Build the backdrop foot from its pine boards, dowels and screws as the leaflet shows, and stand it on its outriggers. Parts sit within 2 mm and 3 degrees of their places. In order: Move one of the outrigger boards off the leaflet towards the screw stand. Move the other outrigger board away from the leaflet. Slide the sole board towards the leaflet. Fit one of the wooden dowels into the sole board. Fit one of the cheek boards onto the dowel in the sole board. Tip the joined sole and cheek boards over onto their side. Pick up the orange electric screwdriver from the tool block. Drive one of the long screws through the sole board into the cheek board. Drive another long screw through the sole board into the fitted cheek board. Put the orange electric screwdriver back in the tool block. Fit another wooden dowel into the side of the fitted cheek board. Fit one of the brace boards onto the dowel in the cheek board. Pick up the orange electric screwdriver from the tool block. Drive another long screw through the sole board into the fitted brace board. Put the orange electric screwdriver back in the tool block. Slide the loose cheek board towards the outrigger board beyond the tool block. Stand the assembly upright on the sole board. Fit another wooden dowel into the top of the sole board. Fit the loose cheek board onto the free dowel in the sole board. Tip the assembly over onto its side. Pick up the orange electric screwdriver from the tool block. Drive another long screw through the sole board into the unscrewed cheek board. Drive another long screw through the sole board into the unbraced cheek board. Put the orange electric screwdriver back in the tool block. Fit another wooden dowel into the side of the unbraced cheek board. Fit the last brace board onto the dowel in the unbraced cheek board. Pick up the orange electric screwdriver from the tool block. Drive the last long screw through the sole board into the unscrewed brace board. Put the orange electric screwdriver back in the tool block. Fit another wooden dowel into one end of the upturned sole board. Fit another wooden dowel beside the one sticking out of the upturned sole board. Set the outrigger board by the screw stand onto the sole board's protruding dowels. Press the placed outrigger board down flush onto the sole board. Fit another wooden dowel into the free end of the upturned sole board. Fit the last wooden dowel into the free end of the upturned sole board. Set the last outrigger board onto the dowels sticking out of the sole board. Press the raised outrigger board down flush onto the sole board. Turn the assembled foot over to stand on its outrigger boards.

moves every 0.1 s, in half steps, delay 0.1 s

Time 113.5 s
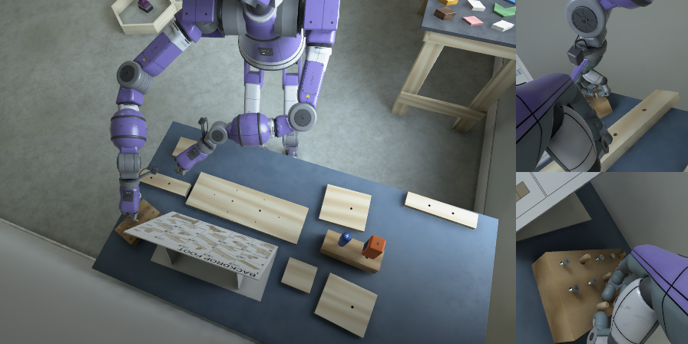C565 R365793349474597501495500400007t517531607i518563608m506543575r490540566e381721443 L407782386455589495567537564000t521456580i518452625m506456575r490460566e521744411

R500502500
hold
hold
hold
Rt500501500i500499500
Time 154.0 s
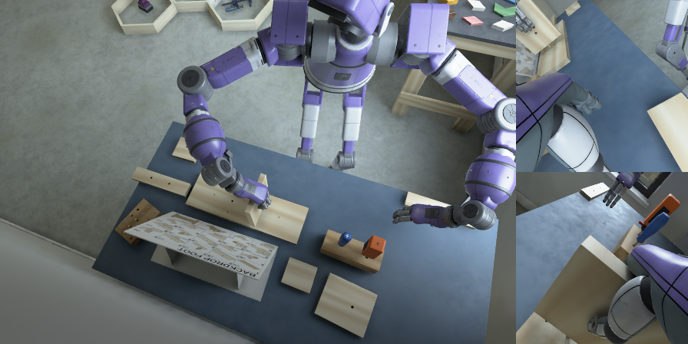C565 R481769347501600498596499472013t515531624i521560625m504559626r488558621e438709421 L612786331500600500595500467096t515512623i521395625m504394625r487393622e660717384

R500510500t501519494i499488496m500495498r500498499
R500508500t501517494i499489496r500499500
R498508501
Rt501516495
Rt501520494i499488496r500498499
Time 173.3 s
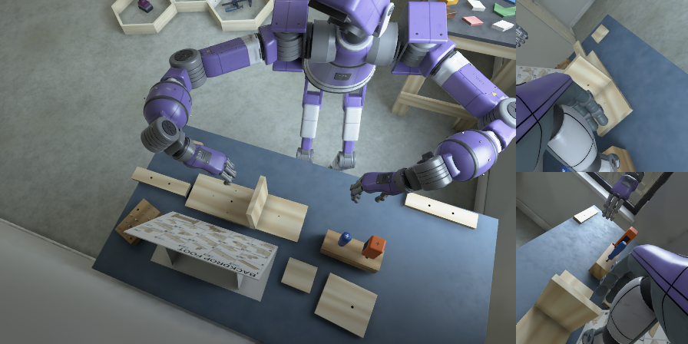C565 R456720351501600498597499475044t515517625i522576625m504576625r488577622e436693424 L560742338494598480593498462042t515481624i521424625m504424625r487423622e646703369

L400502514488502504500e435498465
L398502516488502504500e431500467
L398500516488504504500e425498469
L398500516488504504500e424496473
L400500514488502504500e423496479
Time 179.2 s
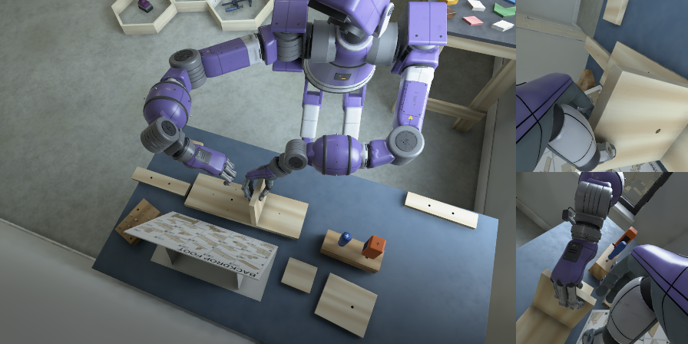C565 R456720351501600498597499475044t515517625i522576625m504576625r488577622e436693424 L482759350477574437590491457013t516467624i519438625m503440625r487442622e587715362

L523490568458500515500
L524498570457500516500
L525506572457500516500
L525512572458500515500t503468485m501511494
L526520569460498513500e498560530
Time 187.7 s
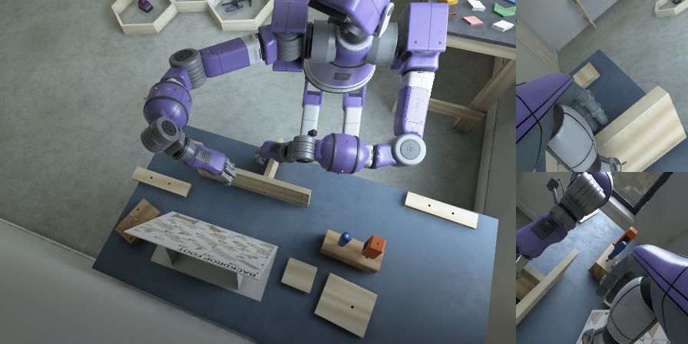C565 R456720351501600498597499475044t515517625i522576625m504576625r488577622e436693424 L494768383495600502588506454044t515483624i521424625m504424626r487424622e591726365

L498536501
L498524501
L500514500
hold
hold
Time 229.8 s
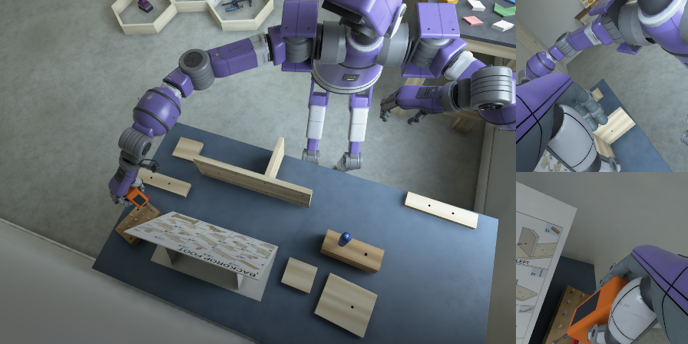C565 R384747346498600500426498433035t512522624i522571625m505573626r487573622e441698427 L578689372490599504588510453044t515483625i521424626m504424625r487423622e657690370

R500510500
R500510500
R500510500
hold
R501506502
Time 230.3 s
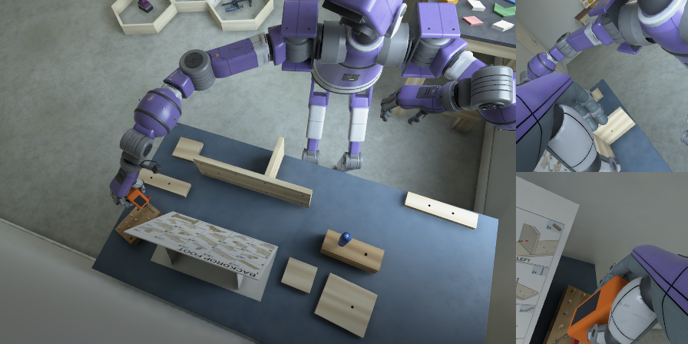C565 R384748345497600499426497433035t512522624i522571625m505573626r487573622e441698426 L579689372490599503588510453044t515483625i521424626m504424625r487423622e657690370

R498494501
R498480501
R500462500
R503452500
R501452502
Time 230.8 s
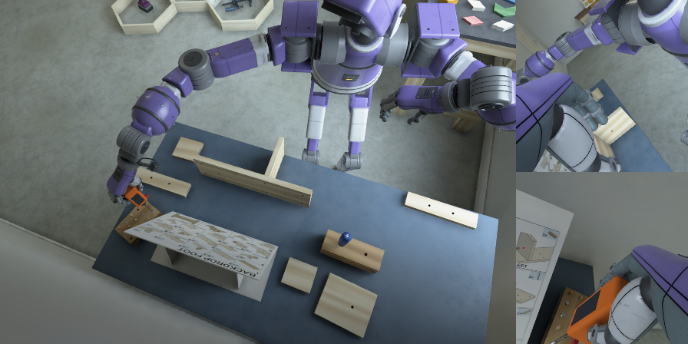C565 R384743345498600500426498433035t512522624i522571625m505573626r487573622e441697427 L578689372490599504588510453044t515483625i521424626m504424625r487423622e657690370

R500452500
R500462500
R502474499
R502486499
hold
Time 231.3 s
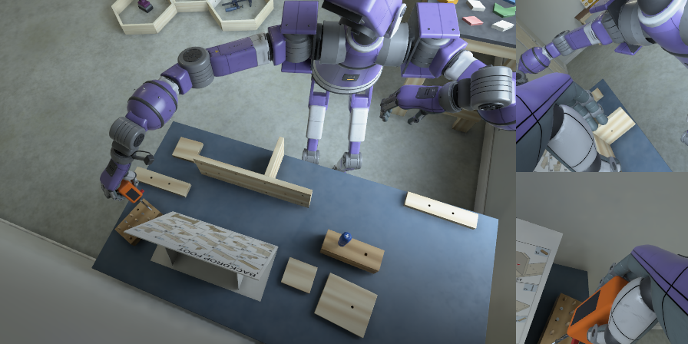C565 R384733345498600500426498433035t512522624i522571625m505573626r487573622e441694426 L578689372490599504588510453044t515483625i521424626m504424625r487423622e657690370

hold
hold
R500484500
R500468500
R501448502e501476492
R501436502
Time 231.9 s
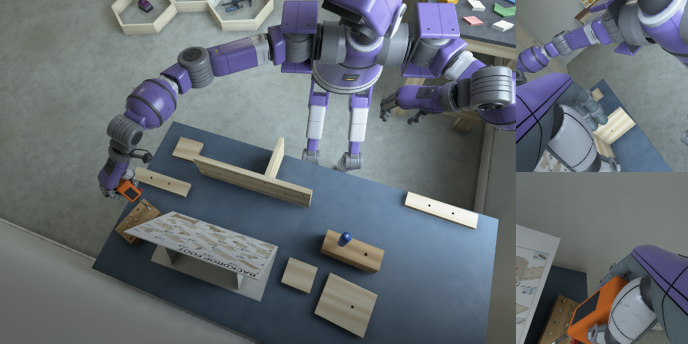C565 R384730345498600500426498432035t512522624i522571625m505573626r487573622e442693425 L578689372490599504588510453044t515483625i521424626m504424625r487423622e657690370

R500444500
R500462500
R502480499
R500492500
hold
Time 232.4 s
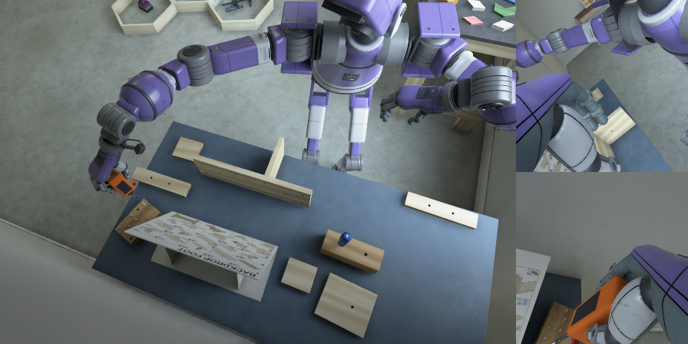C565 R384718345498600500426498432035t512522624i522571625m505573626r487573622e443688423 L578689372490599504588510453044t515483625i521424626m504424625r487423622e657690371

hold
hold
B498497500
B496493500
B493488500
B490484500
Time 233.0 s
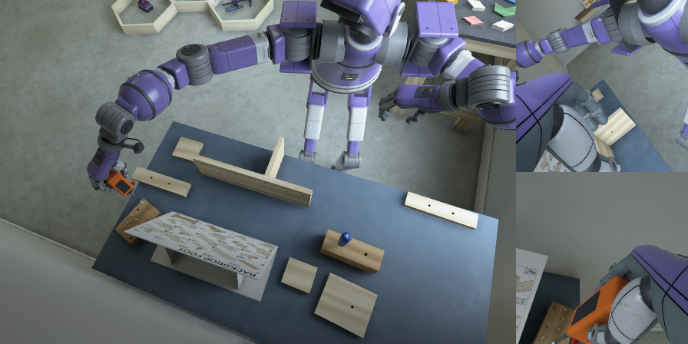C565 R382718347497600500426498433035t512522624i522571625m505573626r487573622e442688424 L577689373490599504588510453044t515483625i521424626m504424625r487423622e656690372

B487480500
B485476500
B483472500
B481469500
B479467499
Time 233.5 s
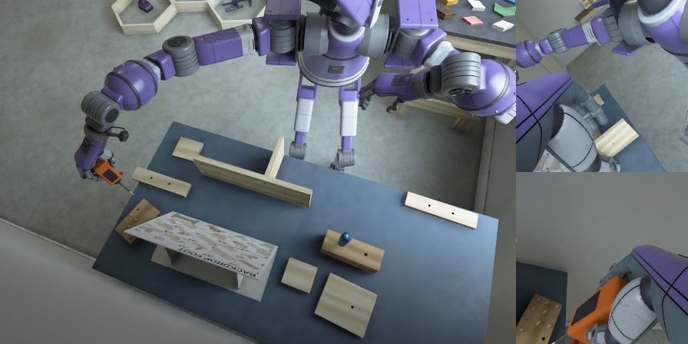C565 R368718358497600500426498433035t512522624i522571625m505573626r487573622e427688435 L563689384490599504588510453044t515483625i521424626m504424625r487423622e642690383

B478466499
B478465500
B478464500
B477464500
B477464500
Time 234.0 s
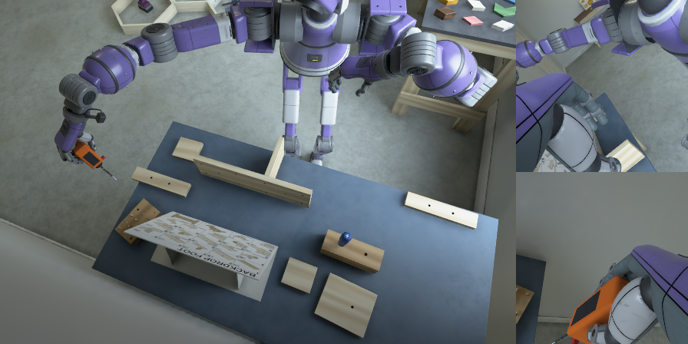C565 R352718371498600500426498433035t512522624i522571625m505573626r487573622e413688447 L547689397490599504588510453044t515483625i521424626m504424625r487423622e627690395

B479465500
B480467500
B481470500
B483474499
B485477499
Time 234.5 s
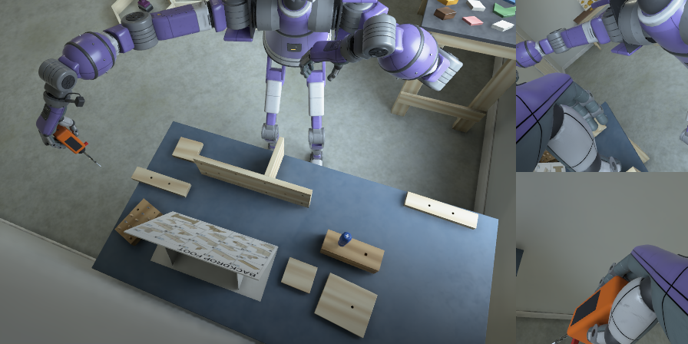C565 R334718387498600500426498433035t512522624i522571625m505573626r487573622e393688464 L529689413490599504588510453044t515483625i521424626m504424625r487423622e607690411

B488480500
B490484500
B493489500
B496494500
hold
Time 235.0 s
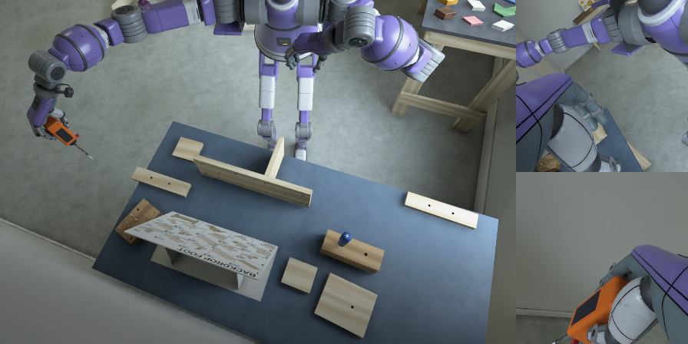C565 R327718393498600500426498433035t512522624i522571625m505573626r487573622e387688469 L521689418490599503588510453044t515483625i521424626m504424625r487423622e601690416

hold
hold
hold
hold
L492512493500492500500
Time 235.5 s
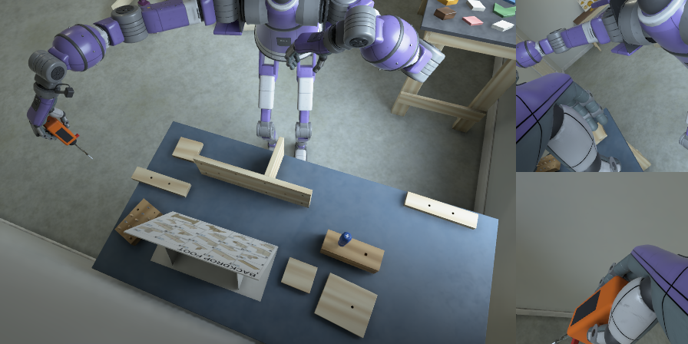C565 R327718392498600500426498433035t512522624i522571625m505573626r487573622e386688469 L522689418490599504588510453044t515483625i521424626m504424625r487423622e600690417

L484526482500484500500
L473544468500472497500
L461560456500462497500
L455570451500456497500
L451574449500454497500
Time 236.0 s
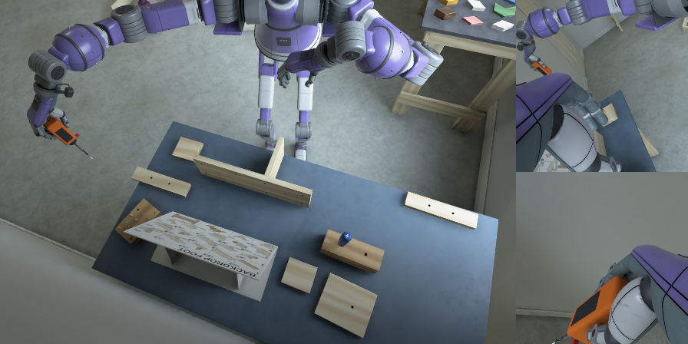C565 R327718392498600500426498433035t512522624i522571625m505573626r487573622e386688470 L515700410492600502596509475044t515483625i521424626m504424625r487423622e601693417

L451574449502454499500
L453574448500452497500e485516491
L451576447500452497500e484514489
L450574448499454498500
L451574449499454498500
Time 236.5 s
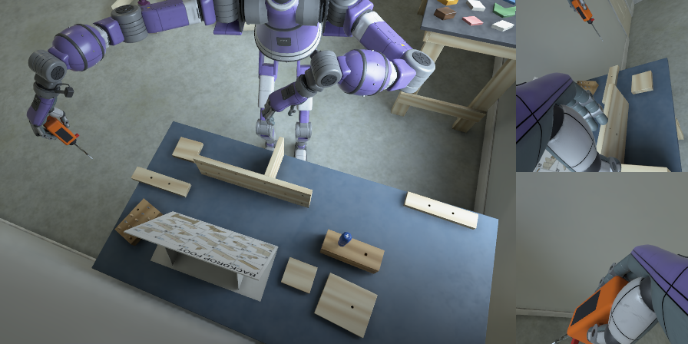C565 R327718393498600500426498433035t512522624i522571625m505573626r487573622e386688470 L501721396495600501598505519044t515483625i521424626m504424625r487423622e597699414

L451574449500454497500
L450574448500452497500
L453572448499452498500
L451576447500452497500
L453574448500454497500
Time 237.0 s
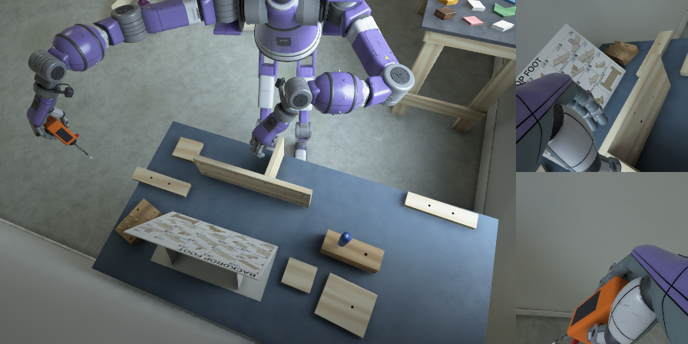C565 R327718392497600500426498433035t512522624i522571625m505573626r487573622e386688470 L487743381498600500578501563044t515483625i521424626m504424625r487423622e580707408

L452570451498456497500
L453568453498456497500e426526489
L468550464499466498500
L479534476499478498500
L489518489500490500500
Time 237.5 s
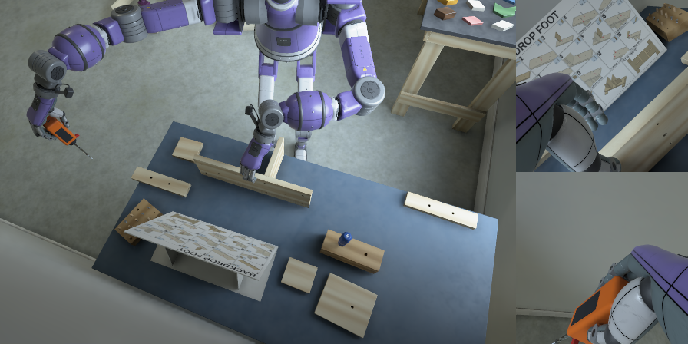C565 R327718392498600500426498433035t512522624i522571625m505573626r487573622e386688470 L477757371500600500554500584044t515483625i521424626m504424625r487423622e566713405

hold
hold
hold
L502508499
L502520499
L500536500
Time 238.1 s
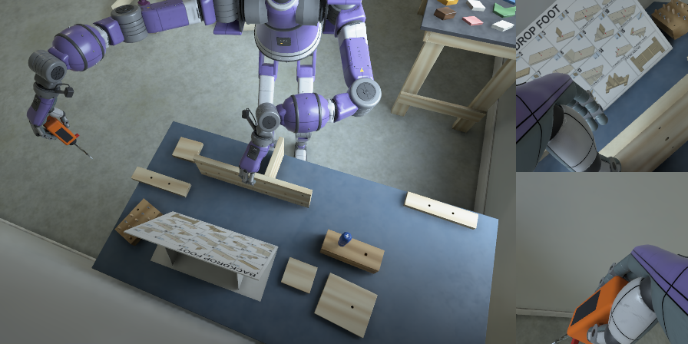C565 R327718393498600500426498433035t512522624i522571625m505573626r487573622e386688470 L476760370500600500552500585044t515483625i521424626m504424625r487423622e564715406

L501550502
L501560502
L500560500
L500554500e495522506
L500540500e498514504
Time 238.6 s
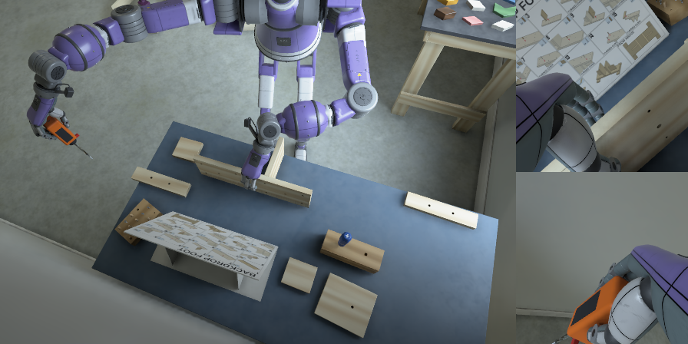C565 R327718392498600500426498433035t512522624i522571625m505573626r487573622e386688470 L476773370500600500552500585044t515483625i521424626m504424625r487423622e563722408

L501528502
L500516500
hold
hold
hold
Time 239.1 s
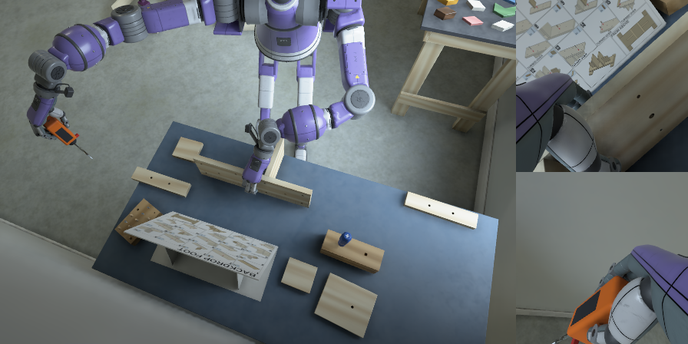C565 R327718392498600500426498433035t512522624i522571625m505573626r487573622e386688470 L476780370500600500552500585044t515483625i521424626m504424625r487423622e563725409

hold
L503500500
hold
hold
hold
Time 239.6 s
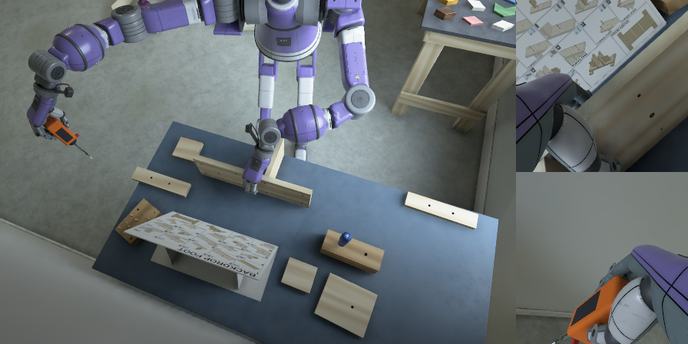C565 R327718392498600500426498433035t512522624i522571625m505573626r487573622e386688470 L476780370500600500552500585044t515483625i521424626m504424625r487423622e563725409

Lt500494500i500505500m500505500r500506500
hold
Lt500494500i500505500m500505500r500506500
Lt500494500i500506500m500505500r500506500
Lt500495500i500505500m500505500r500506500
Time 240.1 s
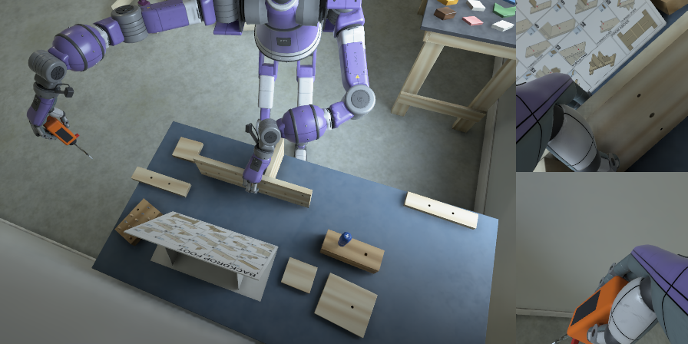C565 R327718392498600500426498433035t512522624i522571625m505573626r487573622e386688470 L476780370500600500552500585033t515477625i521429626m504429625r487429622e563725409

Lt500494500i500506500m500505500r500506500
Lt500494500i500506500m500505500r500506500
Lt500494500i500506500m500505500r500506500
Lt500494500i500504500m500506500r500506500
Lt500499499i500501499m500506499r500506500
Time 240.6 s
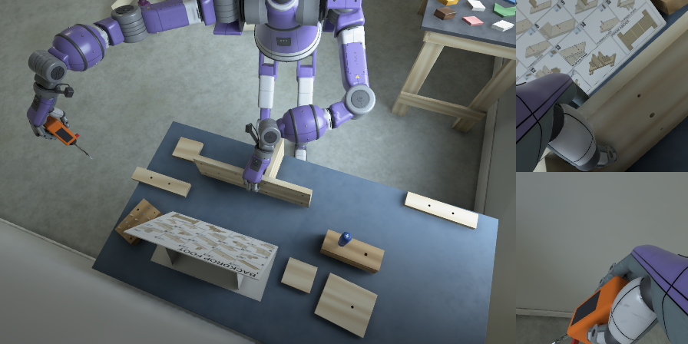C565 R327718392498600500426498433035t512522624i522571625m505573626r487573622e386688470 L476780370500600500552500585018t515470625i521436626m504436626r487438622e563725409

Li500500499m500506500r500506500
Lt501486496i500509498m500503499r500503500
Lt504465486i499520493m500508496r501505498
Lt507450471i499529486m501513492r501505497
Lt508447465i498532483m501515491r501508497
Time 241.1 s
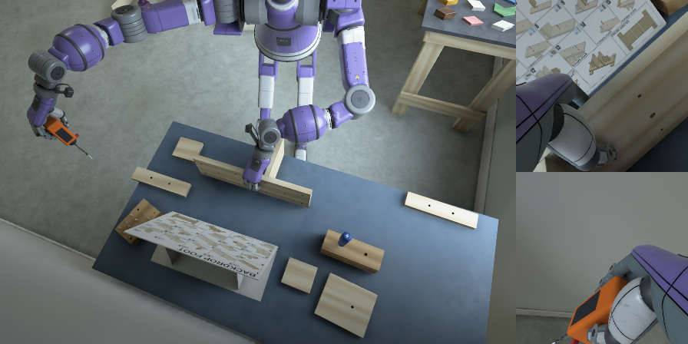C565 R327718392498600500426498433035t512522624i522571625m505573626r487573622e386688470 L476780370500600500552500585014t515468625i521438626m504441626r487444622e563725409

Lr501509496
Lm501515492
Lr501509496
hold
L500494500
L500484500
L501464502496498501500
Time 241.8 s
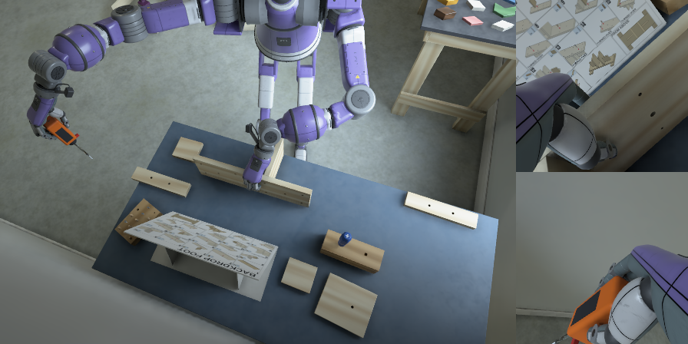C565 R327718392498600500426498433035t512522624i522571625m505573626r487573622e386688470 L476780370500600500552500585012t517467624i522438626m505441625r487444622e563725409

L501442502488500504500
L502430506480500507500
L503428510469500512500e530486500
L507436515461500515500e535498506
L507444520458500517500e534510512
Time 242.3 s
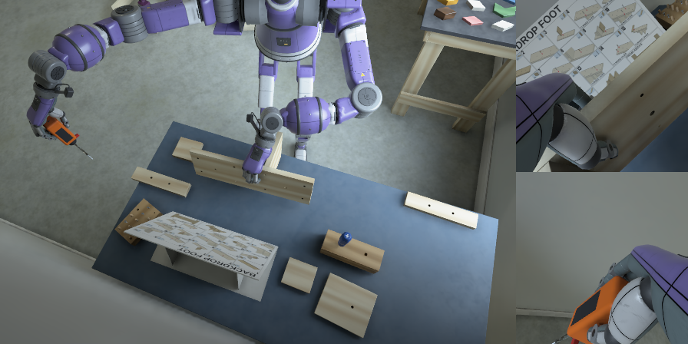C565 R327718392498600500426498433035t512522624i522571625m505573626r487573622e386688470 L477765370493598481551520583012t518467625i522439625m506442624r487446621e570722409

L509456521458500517500e529520515
L509464521457502516500e526528518
L509470521455502517500t504448465m499513493r501506497e523532520
L510472523455500517500e520534523
L511476524455500517500e518538527
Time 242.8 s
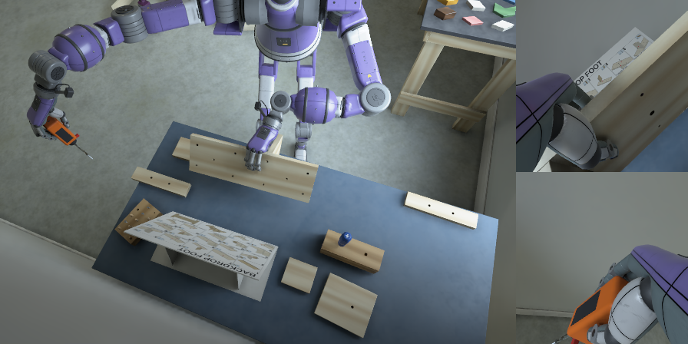C565 R327718392498600500426498433035t512522624i522571625m505573626r487573622e386688470 L478754374477579443544561566012t518467625i522439625m504442624r487446621e577730414

L511484527455500517500e515540529
L512494529455500517500e513540530
L513496530453502518500e509540531
L513500530455500517500e504536528
L514506535455500517500e497534525
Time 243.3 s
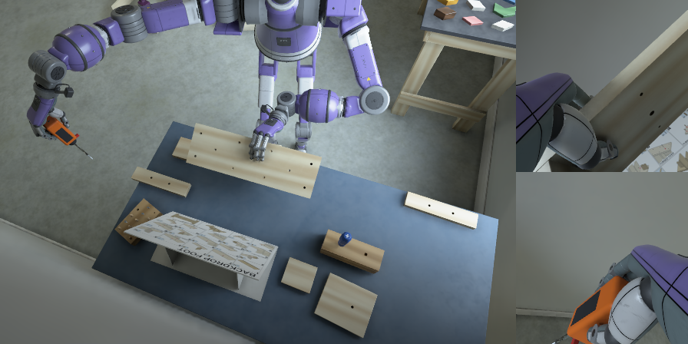C565 R327718392498600500426498433035t512522624i522571625m505573626r487573622e386688470 L481751380467548419533587537012t518468625i522439625m503443624r487446621e581739421

L514512537455500517500e493532523
L515518539455500517500t503447466m502512495r501506497e487532523
L514516535463502514500
L510512525473502508500
L504502515485500504500
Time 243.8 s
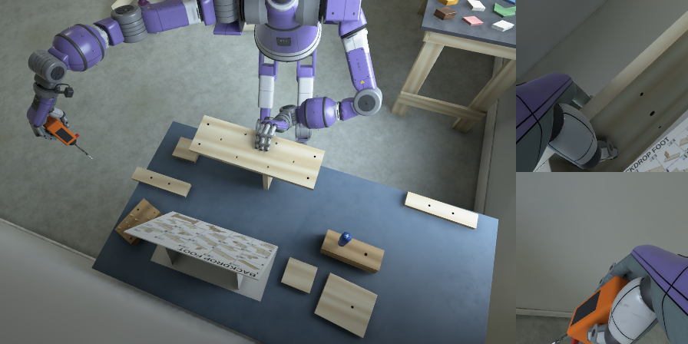C565 R327718392498600500426498433035t512522624i522571625m505573626r487573622e386688470 L485754389462507408518598500012t518468625i522439625m505442624r488446621e578748427

L502498506494500502500
hold
hold
Lt502447465
hold
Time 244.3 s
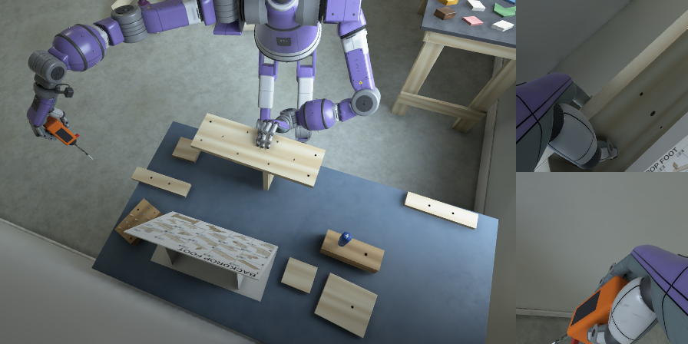C565 R327718392498600500426498433035t512522624i522571625m505573626r487573622e386688470 L485755391462501408516598494012t518468625i522439625m505442625r488446621e578749428

hold
L501500502498500497500
L501504502498500494500
L501508502500500493500
L500512500
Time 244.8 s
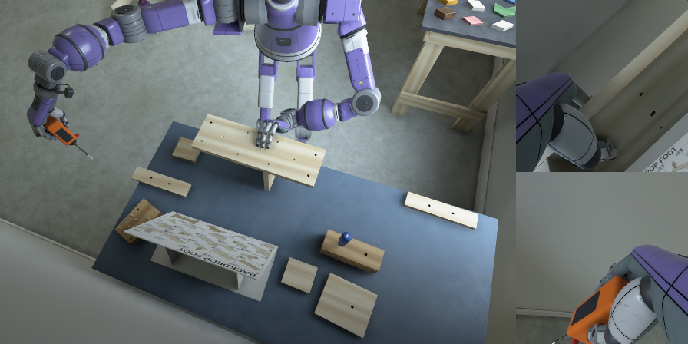C565 R327718392498600500426498433035t512522624i522571625m505573626r487573622e386688470 L486756391462501408519598493012t517468625i522439625m505442625r488446621e578749428

L498510501500500497500
L498504501
L501500502
hold
hold
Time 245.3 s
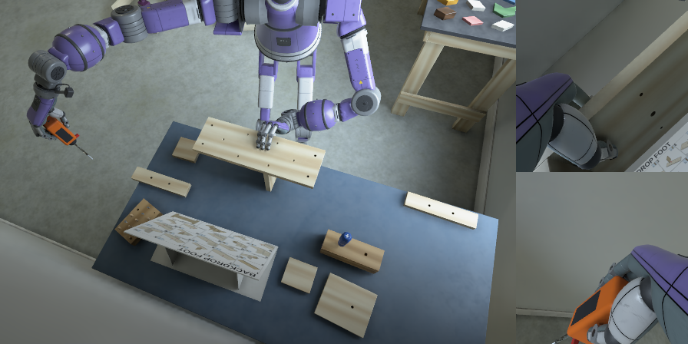C565 R327718392498600500426498433035t512522624i522571625m505573626r487573622e386688470 L485758391462503408521598494012t517468625i522439625m505442625r488446621e578750429

hold
R503482500500498500500
R507462502500496500500
R513434500500492500500 Lt501447465i497531484
R516414501500488500500
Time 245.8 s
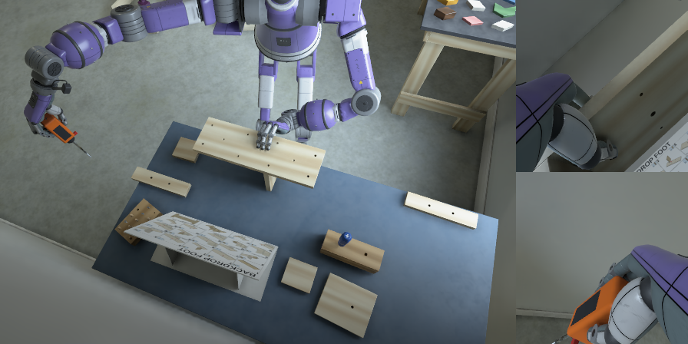C565 R328713393498600500427498431035t512522624i522571625m505573626r487573622e387687469 L485758391462503408521598494012t517468625i522439625m505442625r488446621e578750429

R518402501500486500500
R521404501500486500500
R538420501500486500500
R557440502501484502500
R575468503501482502500
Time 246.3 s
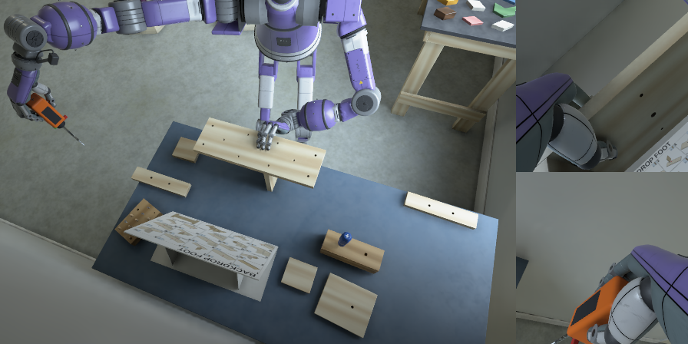C565 R337689392498600499439498421035t512522624i522571625m505573626r487573622e390677465 L486758391462503408521598494012t516468625i522439625m505442625r487445621e578750429

R594488504500482500500e478522550
R601498503499482498500e481518550
R605500502499480498500
R605500502500480497500
R605500502500480497500
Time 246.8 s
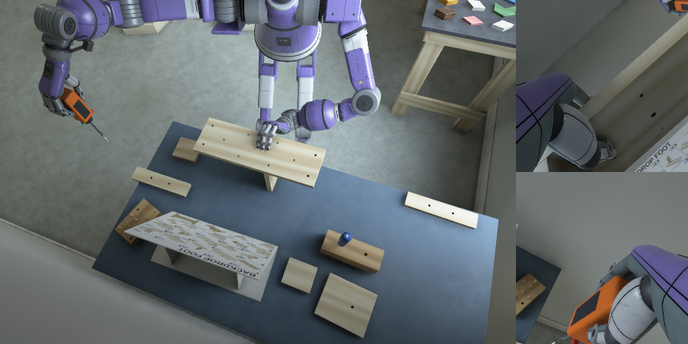C565 R365687393497600498454497411035t512522624i522571625m505573626r487573622e385682476 L486758391462503408521598494012t516468625i522439625m505442625r487445621e578750429

R602498502502480499500
R605500502502480499500
R605500502500482497500
R602498502500482497500
R607498501500480497500e504492492
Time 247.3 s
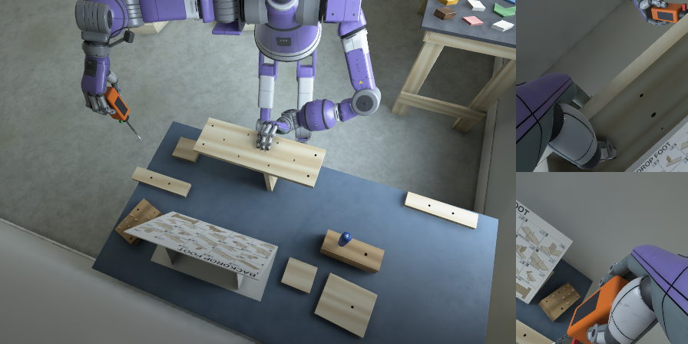C565 R390687393498600498469498405035t512522624i522571625m505573626r487573622e385683477 L486758391462503408521598494012t516468625i522439625m505442625r487445621e578750429

R605500502499480498500e506486488
R605498502500480500500
R602498502500482500500
R602498502502484499500
R602498502502484499500
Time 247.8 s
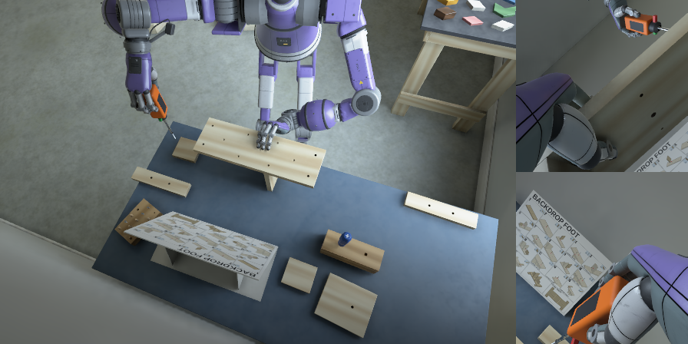C565 R422687393498600498488498401035t512522624i522571625m505573626r487573622e388679470 L486758391462503408521598494012t516468625i522439625m505442625r487445621e578750429

R602498502499484498500e518482464
R601498503499484498500e522476463
R604496503500484500500e526478455
R602496502500484500500e532476450
R604498501500484500500e535476450
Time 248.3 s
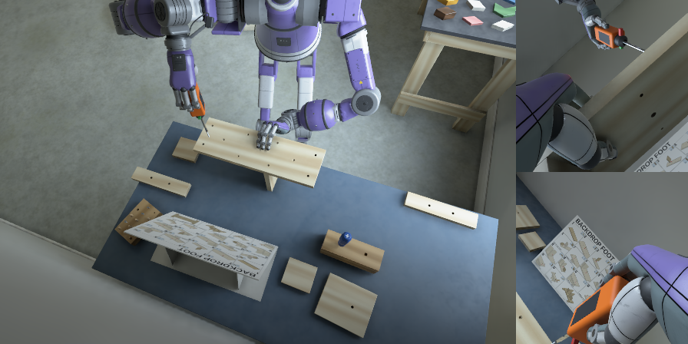C565 R447687393498600497502497400035t512522624i522571625m505573626r487573622e393675461 L486758391462503408521598494012t516468625i522439625m505442625r487445621e578750429

R605498502502484499500e543474447
R604498503500486497500e548474448
R602496502499486498500e551474451
R602498502500484500500
R602500502500482500500
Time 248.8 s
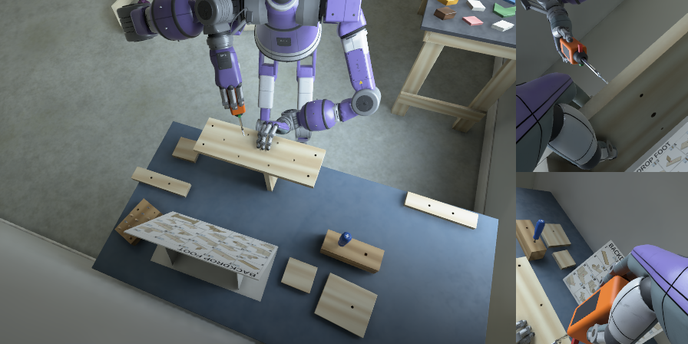C565 R479688393499600498518498402035t512522624i522571625m505573626r487573622e408666443 L486758391462503408521598494012t516468625i522439625m505442625r487445621e578750429

R595510502499480498500
R585524503499478498500
R560540502500480500500e526514472 Lt500447465m499513493r502508497
R537552502500482500500e509522483
R518548501499488498500e498522491
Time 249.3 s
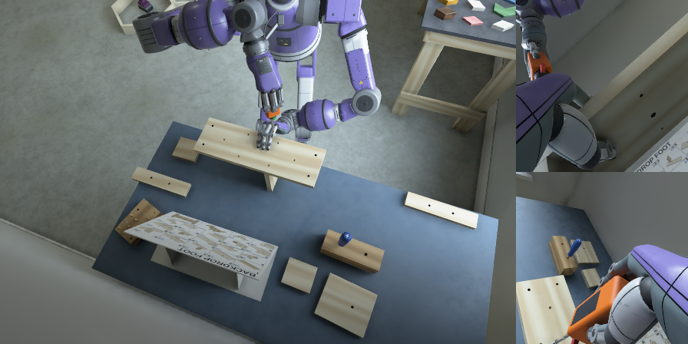C565 R498695393499600498535498406035t512522624i522571625m505573626r487573622e418667434 L486758391462503408521598494012t516468625i522439625m504442625r488445621e578750429

R506536501
R501520502
R500510503
R498502501
hold
